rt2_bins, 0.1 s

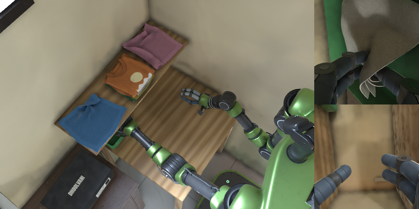R 578 -183 1001, 96 26 -4, 4 0 100, 40, tips 0 -30 145, 12 28 146, -12 28 147. L 834 150 850, 70 11 -71, -71 0 -71, 0, tips 0 9 147, 12 -6 148, -12 -7 149. Base. Camera 187 497 2493, 29 -34 -90, -81 -58 -4

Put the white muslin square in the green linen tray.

0 128 128 128 128 128 128 172 128 128 128 128 128 128 128 128 128 129 128 129 128 127 128 255 128 130 129 128 126 128 128 125 128 128 128 128
